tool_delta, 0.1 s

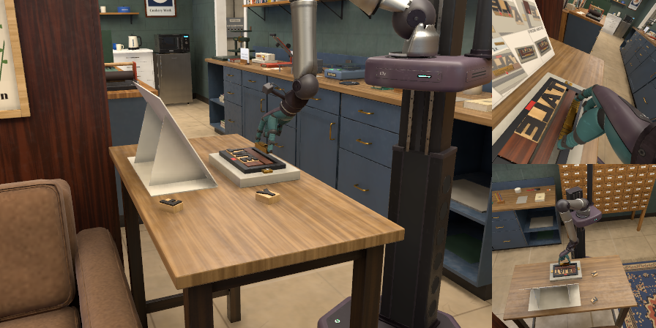R 51 372 1445, -30 94 -12, -38 0 93, 60, tips 16 -5 125, 15 94 126, 7 45 63, -10 43 56, -22 42 51. Base. Camera 450, 0 29 96, 100 1 0

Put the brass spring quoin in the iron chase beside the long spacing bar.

R499499503500498500485t501526502i501474500m500500500r500500500l500500500 B500500500
